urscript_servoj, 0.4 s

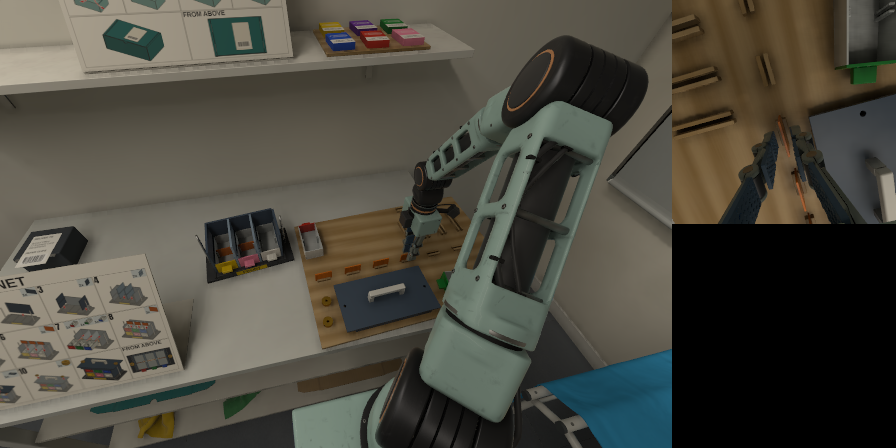R joints 43 46 23 106 -29 34 85, 465 -206 55, 0 0 -100, -100 -4 0, 20. Torso joints 424. Base. Head -12 47. Camera -2 118 740, 66 -14 -73, -21 -98 0
servoj([0.7495, 0.7984, 0.3929, 1.8440, -0.5081, 0.6018, 1.4901])
rq_move(218)
set_torso([0.424])
set_base([0.000, 0.000, 0.0000])
set_head([-0.2113, 0.8240])

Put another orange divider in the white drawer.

servoj([0.7387, 0.8158, 0.3795, 1.8419, -0.5148, 0.5827, 1.4967])
set_base([0.000, 0.000, -0.0002])
